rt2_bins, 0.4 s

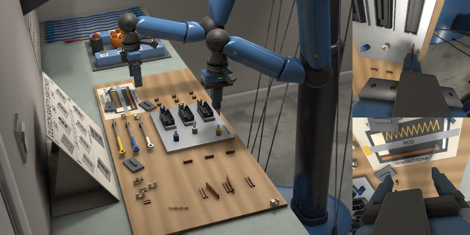R 528 -239 94, 0 0 -100, 0 -100 0, 94. L 320 113 111, 6 -1 -100, -100 0 -6, 1. Base. Camera 754 1453 890, -19 -84 -50, -96 26 -8

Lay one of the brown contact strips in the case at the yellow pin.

0 128 128 128 128 128 128 0 128 72 118 131 135 127 255 128 128 128
